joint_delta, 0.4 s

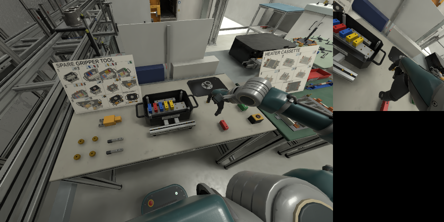R joints 106 103 -109 132 62 -58 41, 404 -357 987, 1 2 -100, 100 -8 1, 48, tips 15 4 124, 15 89 125, 6 44 74, -10 40 65, -22 39 59. Torso joints 708. Base. Head -17 52. Camera 123 -28 1423, 59 -18 -79, -29 -96 0

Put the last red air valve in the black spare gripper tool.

R474648498466567567295501t500500500i500500500m500500500r500500500l500500500 B500500500
